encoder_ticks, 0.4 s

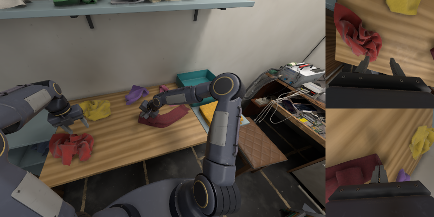R joints 10 45 28 97 -31 22 65, 564 -32 823, 35 49 -80, 47 65 60, 2. L joints -34 25 -46 90 -2 69 6, 467 276 940, 0 0 -100, 25 -97 0, 60. Torso joints 409. Base. Camera 49 -22 1422, 65 -19 -73, -28 -96 0
2159,2558,2362,3151,1697,2300,2791,2,1663,2327,1520,3072,2021,2835,2112,60,409,0,0,2048

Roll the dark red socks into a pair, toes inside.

2282,2572,2431,3227,1696,2183,2711,3,1663,2327,1520,3072,2021,2835,2112,60,409,0,0,2048
